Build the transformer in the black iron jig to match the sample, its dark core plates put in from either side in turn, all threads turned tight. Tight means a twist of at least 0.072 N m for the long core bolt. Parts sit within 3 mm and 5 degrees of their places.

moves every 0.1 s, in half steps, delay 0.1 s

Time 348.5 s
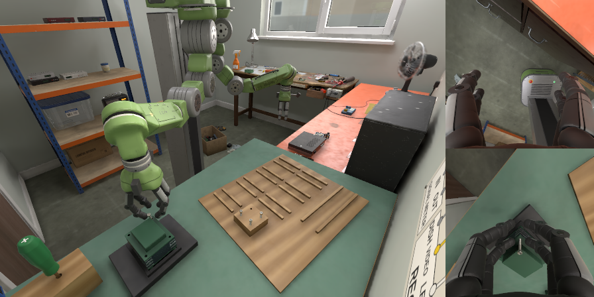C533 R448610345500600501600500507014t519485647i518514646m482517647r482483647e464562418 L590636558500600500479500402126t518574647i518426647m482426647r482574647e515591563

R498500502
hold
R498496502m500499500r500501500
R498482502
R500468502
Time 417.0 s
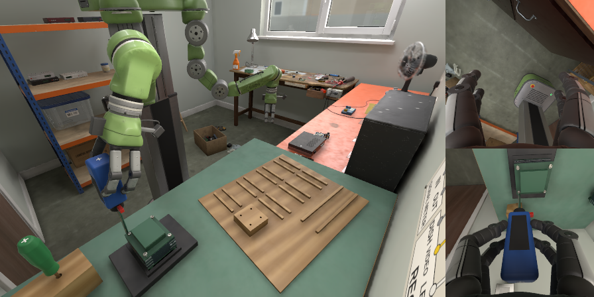C533 R438574330469589466572499430035t518474645i518525645m482526646r482474646e430550415 L566635547500600500485500401126t518574647i518426647m482426647r482574647e491591547

hold
R496516500
R496512500504498500500e498496504 Le500502500
R496510500504488500500
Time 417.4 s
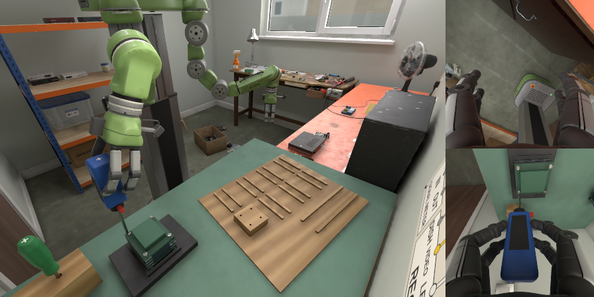C533 R438574330469589467572499431035t518474646i518525645m482526646r482474646e430550415 L566635547500600500485500401126t518574647i518426647m482426647r482574647e491591547

R496506502502480498500
R496492502502486498500
R496476502
R498462500500504500500
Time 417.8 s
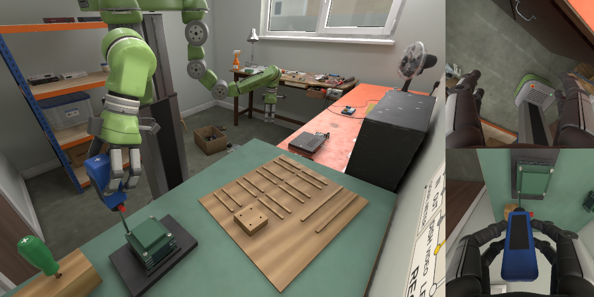C533 R438573330473590465578499438035t518474646i518525645m482526646r482474646e429550417 L566634547500600500485500401126t518574647i518426647m482426647r482574647e491591547

R500462502500512500500
R502484504500514500500
R502504504500512500500
R500508504
